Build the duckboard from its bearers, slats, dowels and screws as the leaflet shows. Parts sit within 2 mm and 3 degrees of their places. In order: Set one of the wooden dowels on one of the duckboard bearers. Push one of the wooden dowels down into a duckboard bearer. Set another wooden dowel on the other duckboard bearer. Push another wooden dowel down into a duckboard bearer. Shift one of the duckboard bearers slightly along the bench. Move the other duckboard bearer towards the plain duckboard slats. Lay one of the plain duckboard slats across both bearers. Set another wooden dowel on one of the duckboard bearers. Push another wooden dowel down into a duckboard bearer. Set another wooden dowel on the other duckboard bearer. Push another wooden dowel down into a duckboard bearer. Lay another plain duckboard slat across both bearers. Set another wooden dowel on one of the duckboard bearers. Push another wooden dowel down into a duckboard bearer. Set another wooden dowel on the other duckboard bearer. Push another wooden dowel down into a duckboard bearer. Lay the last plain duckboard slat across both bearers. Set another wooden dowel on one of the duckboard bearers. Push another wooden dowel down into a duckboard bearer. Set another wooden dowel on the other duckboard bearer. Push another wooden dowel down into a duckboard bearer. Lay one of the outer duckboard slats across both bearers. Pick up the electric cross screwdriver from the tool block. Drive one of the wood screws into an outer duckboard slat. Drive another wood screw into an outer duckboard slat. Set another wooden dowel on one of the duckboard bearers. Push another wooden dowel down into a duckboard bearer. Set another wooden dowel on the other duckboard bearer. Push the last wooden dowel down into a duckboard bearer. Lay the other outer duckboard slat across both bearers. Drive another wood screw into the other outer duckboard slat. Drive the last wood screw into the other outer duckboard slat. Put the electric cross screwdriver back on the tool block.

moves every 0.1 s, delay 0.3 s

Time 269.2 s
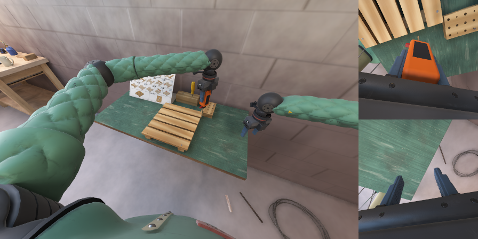C545 R595632351500600500598500522061e687546270 L541604397500600499581500559042e416557377 E511545

L532497546e550498504
L532497546e552498502
L531497544
L528500541501499499500
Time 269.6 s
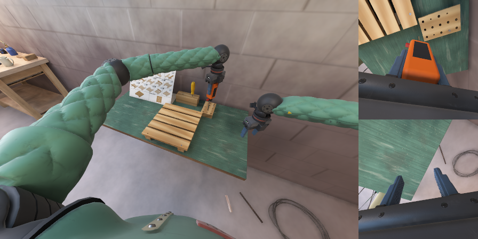C545 R595632351500600500598500522061e687546270 L555603417500600499581500559042e434555379 E511545

L523504534
L513508520
L505509508
L500506502501500500500
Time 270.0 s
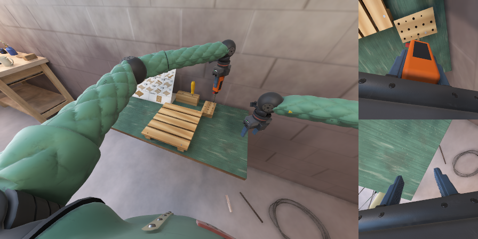C545 R594631351500600500598500522061e686546270 L567605435501600499580500560042e451555378 E511545

hold
hold
hold
hold
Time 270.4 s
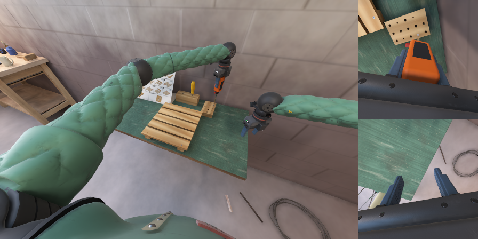C545 R594631351500600500598500522061e686546270 L568608436501600500580499560042e454556378 E511545

hold
L497497499
L496497499
hold
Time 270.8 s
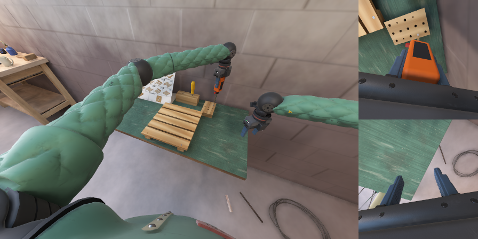C545 R595631351500600500598500522061e686546270 L568608436500600500580500560042e454556378 E511545

hold
hold
L500501499
L500504499
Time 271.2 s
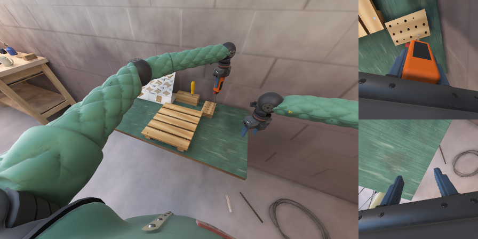C545 R595631351500600500598500522061e686546270 L568608436500600500580500560042e454556378 E511545

L500507498e513504499
L500507498
L499506499
L499506499
L498506499
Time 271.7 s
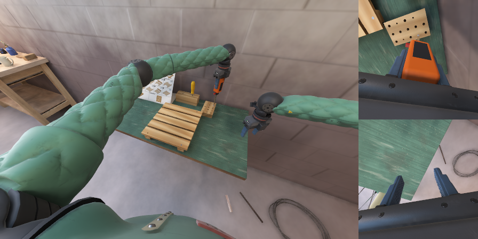C545 R595632351500600500598500522061e686546270 L568611436500600500580500560042e454557378 E511545

L499504498500500501500
L498505499
hold
hold
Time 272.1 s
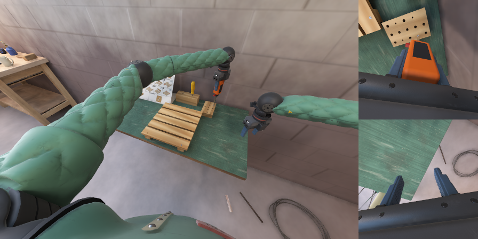C545 R595631351500600500598500522061e687546270 L569613436500600500580500560042e455558378 E511545

L499501499
L499496498
L499488498
L498477499
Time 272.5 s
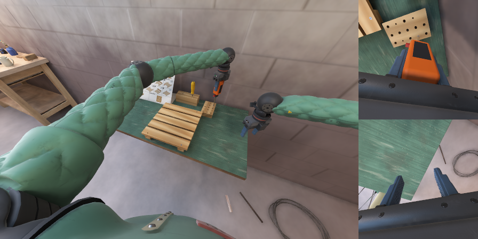C545 R595632352500600500598500522061e686546270 L569614437500600500580500560042e455559378 E511545

L498469498
L498468498
L497469498e510488499
L490472494e500487501
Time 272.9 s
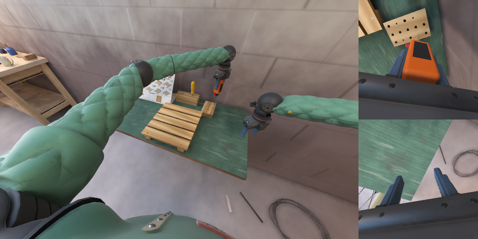C545 R594632351500600500598500522061e686546269 L568607436500600500580500560042e454556378 E511545

L480475488
L466483480
L455493474
L449498471
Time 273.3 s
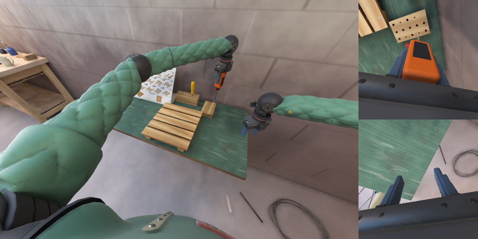C545 R594632351500600500598500522061e686546270 L566597435499600500580500560042e449550379 E511545

L448499469e449506497
L450498469e452503495
L450498469
L449498469
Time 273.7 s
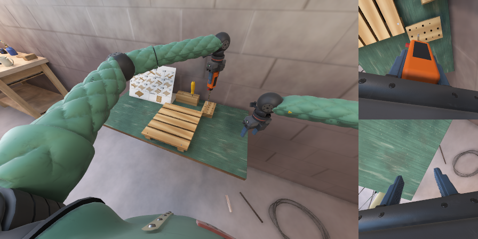C545 R595632351500600500598500522061e687546270 L546595423500600501580500560042e427551378 E511545

L449499470
L448499470e451504486
L449499470
L449499470
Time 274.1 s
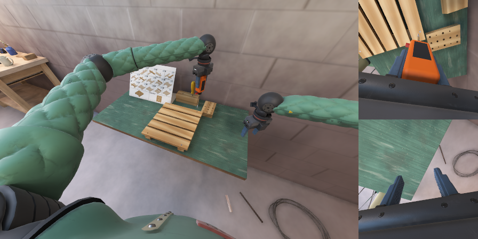C545 R595631351500600500598500522061e687546270 L528595412500600501580500560042e404552374 E511545

L450500470
L449499470
L449499470e453502475
L448499469e452501472
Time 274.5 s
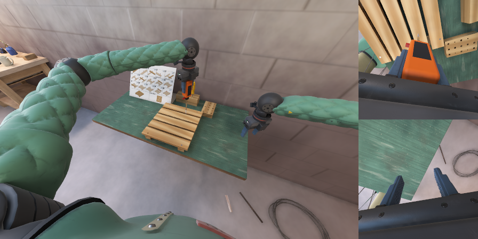C545 R595632351500600500598500522061e687546270 L507595400500600501580500560042e383554366 E511545

L449499470e456502471
L449499470e456502468
L449497470
L448499469
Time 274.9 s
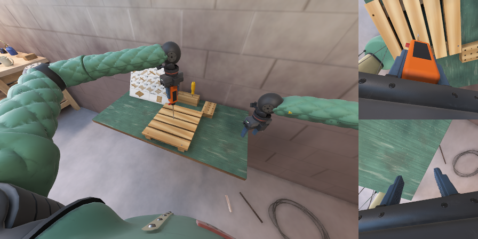C545 R596631351500600500598500522061e688546270 L487595388500600501580500560042e363553354 E511545

L450501470
L454501472
L460502476
L475506484
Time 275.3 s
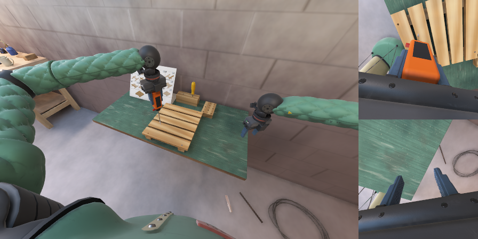C545 R596632352500600500598500522061e688546270 L463597374500600501580500560042e343554337 E511545

L488509492
L497507498
hold
hold
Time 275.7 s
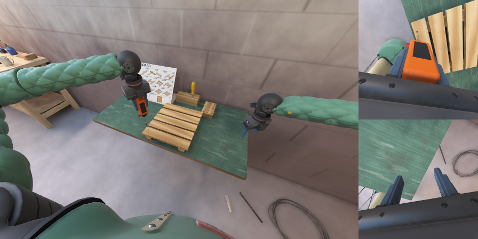C545 R596632352500600500598500522061e688546271 L452600368500600500580500560042e334555326 E511545

L500497498
hold
hold
L501498499
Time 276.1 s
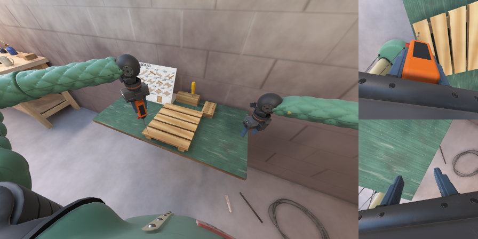C545 R596632352500600500598500522061e688546270 L452601367500600500580500560042e333555325 E511545

hold
hold
hold
L500497498
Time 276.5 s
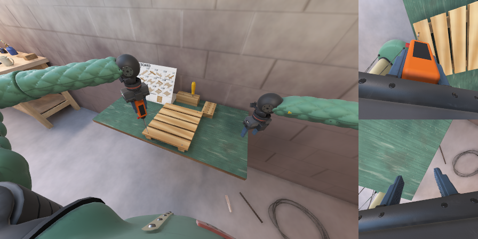C545 R596632352500600500598500522061e688546271 L452601367500600500580500560042e334555325 E511545

hold
L501500499
L501504501
L500507501500500499500
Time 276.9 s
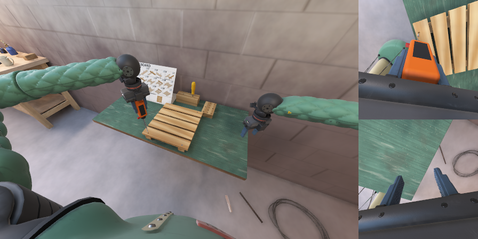C545 R596632352500600500598500522061e688546270 L452601367500600500580500560042e334555325 E511545

L500509500
L500510499
L500510499
L500509499
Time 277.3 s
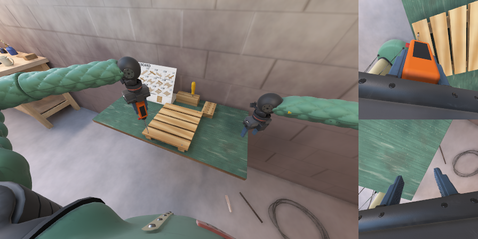C545 R596632352500600500598500522061e688546270 L452604368501600500580500560042e333557325 E511545

L500508499e502502503
L500505499e503499504
Le503500504
R500499499 L500503499
